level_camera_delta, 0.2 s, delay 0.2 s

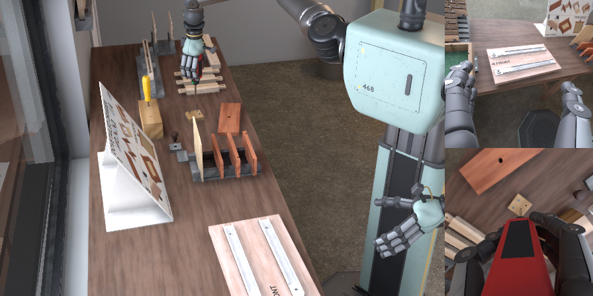R -119 1008 2060, -1 100 0, -49 0 -87, 36, tips 0 -25 144, 23 24 147, 0 29 146, -23 27 146. L 364 953 1115, -86 48 19, 16 -12 98, 126, tips 0 76 145, 23 -74 147, 0 -74 147, -23 -74 147. Base. Camera 1204, -1 55 84, 100 2 0

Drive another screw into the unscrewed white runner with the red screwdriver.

R502512501501500500485t500530486i500481494m500489497r500481495 L501500500500500500500 B500500500
